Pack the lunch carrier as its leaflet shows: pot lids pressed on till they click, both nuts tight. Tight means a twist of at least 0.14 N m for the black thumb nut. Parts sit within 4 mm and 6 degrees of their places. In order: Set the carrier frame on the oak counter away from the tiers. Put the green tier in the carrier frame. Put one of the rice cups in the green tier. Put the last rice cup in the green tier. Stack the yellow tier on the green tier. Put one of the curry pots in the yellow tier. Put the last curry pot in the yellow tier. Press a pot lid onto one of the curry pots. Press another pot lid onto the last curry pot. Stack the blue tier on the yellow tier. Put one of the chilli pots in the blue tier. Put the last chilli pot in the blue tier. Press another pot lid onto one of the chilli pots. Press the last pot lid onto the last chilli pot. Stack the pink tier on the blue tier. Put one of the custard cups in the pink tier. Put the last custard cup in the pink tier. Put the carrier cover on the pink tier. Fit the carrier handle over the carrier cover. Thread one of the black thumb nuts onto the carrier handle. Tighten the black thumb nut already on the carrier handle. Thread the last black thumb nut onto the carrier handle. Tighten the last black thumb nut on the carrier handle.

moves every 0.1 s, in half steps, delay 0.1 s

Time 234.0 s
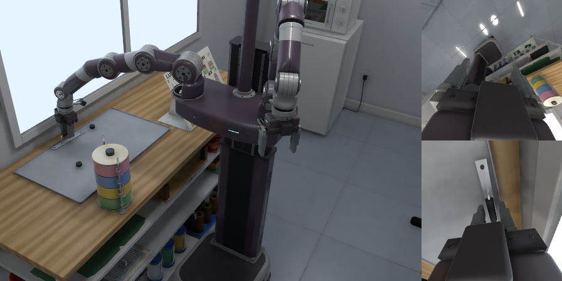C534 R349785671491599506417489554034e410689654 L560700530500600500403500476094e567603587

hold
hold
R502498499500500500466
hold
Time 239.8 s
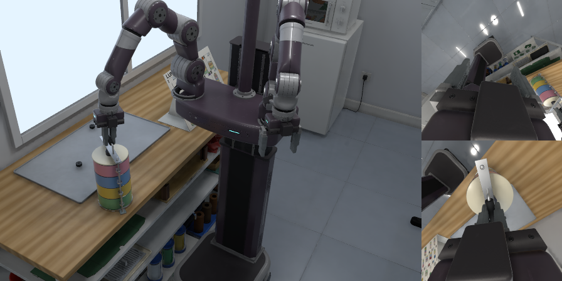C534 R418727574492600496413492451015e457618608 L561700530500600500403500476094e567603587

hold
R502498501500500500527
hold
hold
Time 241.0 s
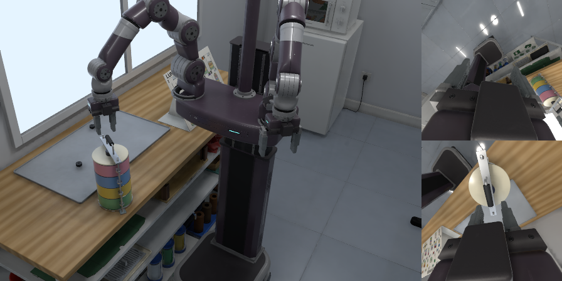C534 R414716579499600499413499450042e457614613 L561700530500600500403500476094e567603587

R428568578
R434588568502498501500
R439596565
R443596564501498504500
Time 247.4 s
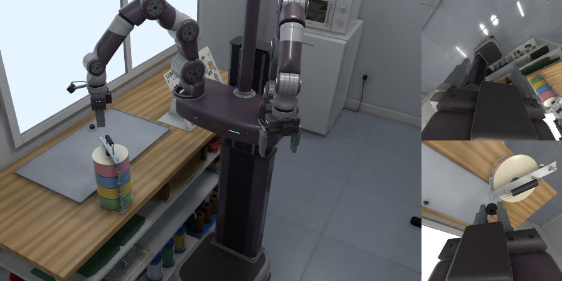C534 R409717591500600500524500403025e455614617 L561700530500600500403500476094e567603587

R500498500
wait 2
R502498501
R502506501
R502520501
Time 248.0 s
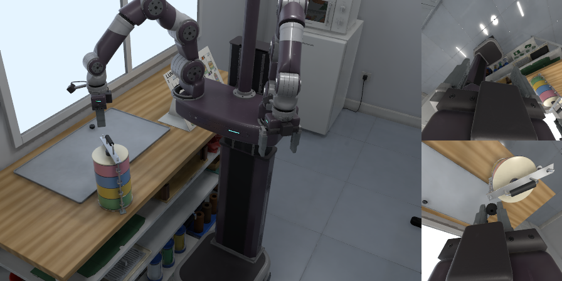C534 R409717591500600500525500403025e455614617 L561700530500600500403500476094e567603587

R500530500
R500536500
R500534500
R502526501
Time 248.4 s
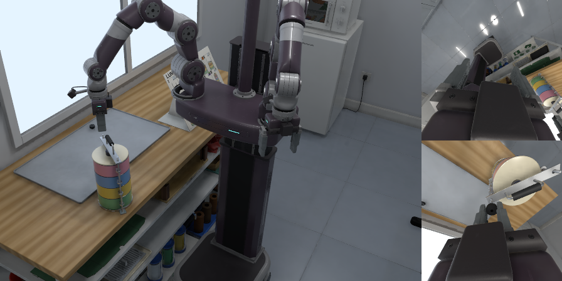C534 R409723591500600500525500403025e452617616 L561700530500600500403500476094e567603587

R502518501
R502514501
hold
R501502502
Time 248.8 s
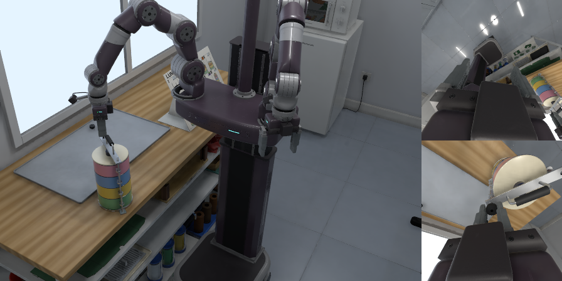C534 R409728591500600500525500403025e450619614 L561700530500600500403500476094e567603587

hold
hold
hold
R502506499500550500507
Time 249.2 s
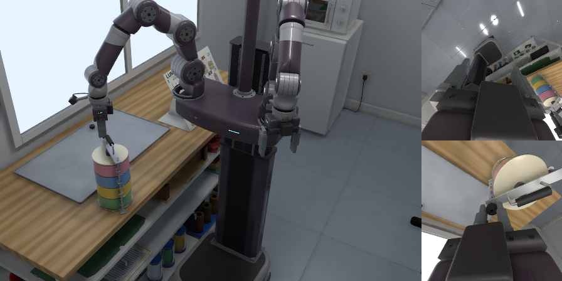C534 R409729591500600500525500403025e450619614 L561700530500600500403500476094e567603587

R502512499502598499500
R502510501502618499500
R501502502500618500500
R501504502499620498500
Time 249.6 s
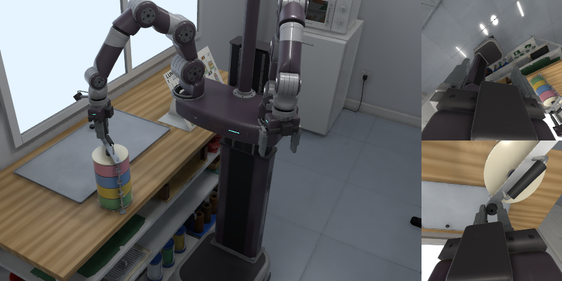C534 R409730591500600500468500405025e449620614 L561700530500600500403500476094e567603587

R500504500499620498500
R500504500499620498500
R500504500501622498500
R500504500501622498500
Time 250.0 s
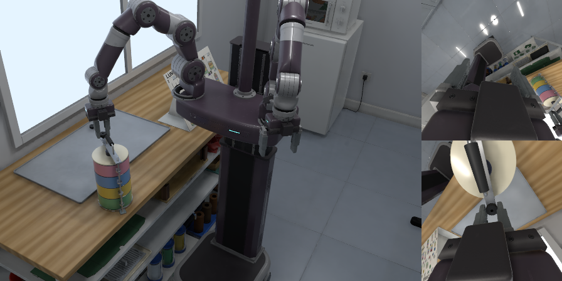C534 R409730591500600499406500465025e449620614 L561700530500600500403500476094e567603587

R500502500500620500500
R500502500500620500500
R500502500499620498500
R500502500499620498500
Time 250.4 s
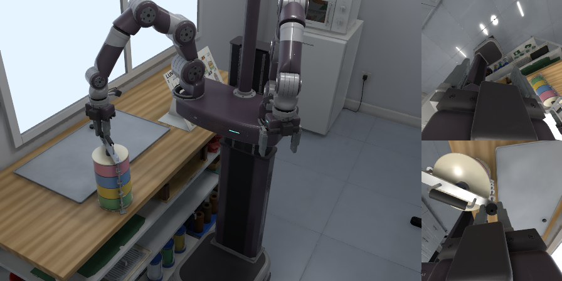C534 R410730591500600500414500551025e449620614 L561700530500600500403500476094e567603587

R500504500499620498500
R500504500499622498500
R500504500499622498500
R498504501499620498500
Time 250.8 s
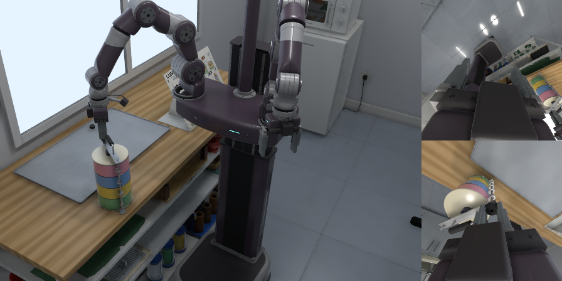C534 R410730591500600500486500599025e449620614 L561700530500600500403500476094e567603587

R498504501499620498500
R499504502500620500500
R499504502500620500500
R499504502501620498500
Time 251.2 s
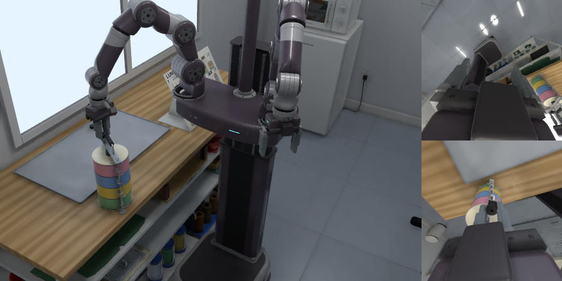C534 R410730590500600499568501573025e449620614 L561700530500600500403500476094e567603587

R501504502501622498500
R501502502500622500500
R501502502500620500500
R501502502502620499500
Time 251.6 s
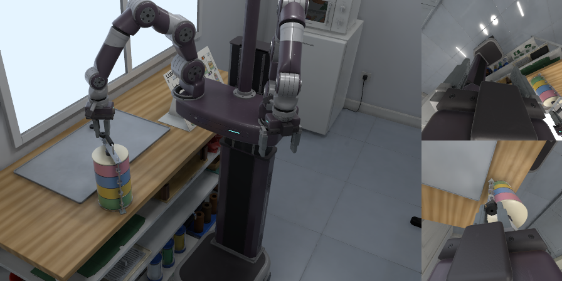C534 R409730590500600500600500493025e449620614 L561700530500600500403500476094e567603587

R501502502502612499500
R501502502500572500500
R501502502500526500500
hold
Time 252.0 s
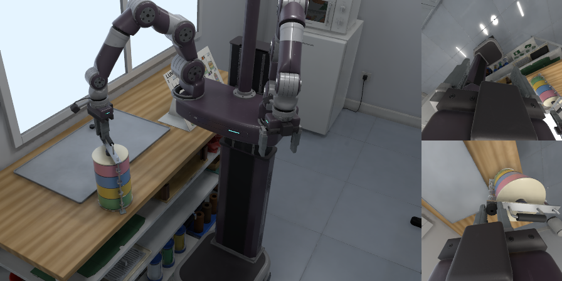C534 R409730590499600500569500427025e449620613 L561700530500600500403500476094e567603587

hold
R501498502500500500500
hold
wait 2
R501500502500452500515
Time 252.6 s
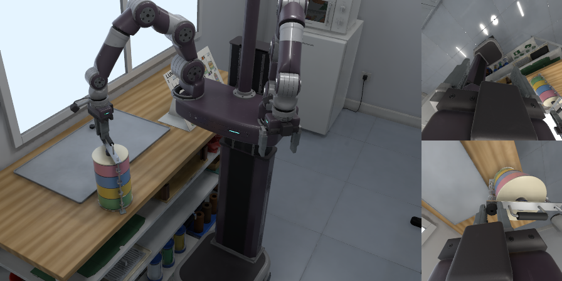C534 R409730590500600500567500426025e449620613 L561700530500600500403500476094e567603587

R501502502500406500509
R501502502500388500500
R502500501500388500500
R502498501500388500500
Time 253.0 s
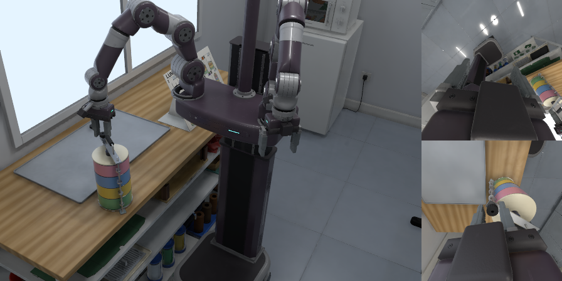C534 R409731591500600500598500481034e448620613 L561700530500600500403500476094e567603587

R502498499500386500500
R500498500500386500500
R501500502500388500500
R501500502500388500500
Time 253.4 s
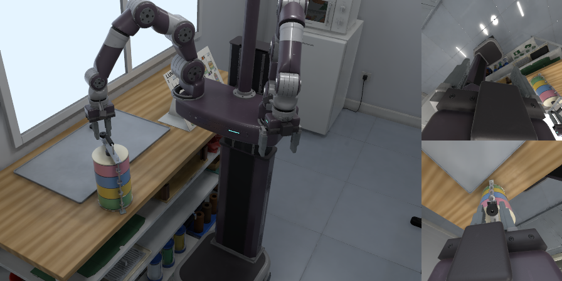C534 R409731591500600501579500561034e448620613 L561700530500600500403500476094e567603587

R502498501500388500500
R502498501498386501500
R502498501498386501500
R501498502500386500500
